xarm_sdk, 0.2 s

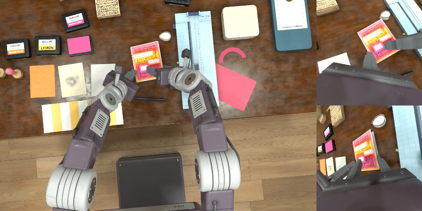R 633 -84 32, 38 41 -83, 9 -91 -41, 53. L 627 8 17, 48 -29 -83, -58 -82 -5, 0. Camera 451 -67 943, 5 -1 -100, -9 -100 1
right.set_servo_cartesian([633.2, -84.2, 32.4, -153.8, -22.4, -5.2])
right.set_gripper_position(411)
left.set_servo_cartesian([627.5, 7.8, 16.8, -176.7, -33.8, -37.0])
left.set_gripper_position(0)

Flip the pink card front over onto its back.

right.set_servo_cartesian([632.2, -81.2, 40.1, -143.1, -22.5, -10.5])
right.set_gripper_position(409)
left.set_servo_cartesian([628.0, 7.6, 15.2, -176.7, -33.8, -37.0])
